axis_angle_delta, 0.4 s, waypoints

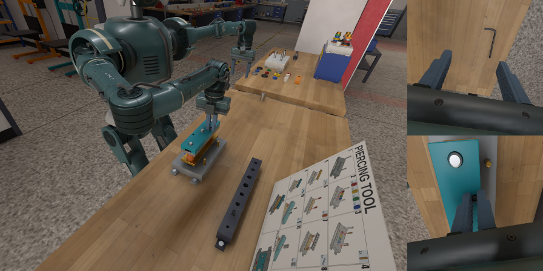R 387 -61 135, 0 0 -100, 98 17 0, 8. L 338 346 205, 0 1 -100, -100 -1 0, 65. Base. Camera 626 -613 549, -35 72 -61, 88 47 6

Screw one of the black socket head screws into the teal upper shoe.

right position: -0.1 0.0 0.0; rotation: -0.01 0.06 1.00 0.4; gripper: 2.3
left position: 0.0 0.0 0.0; gripper: 6.5
base: 0.0 0.0 0.0
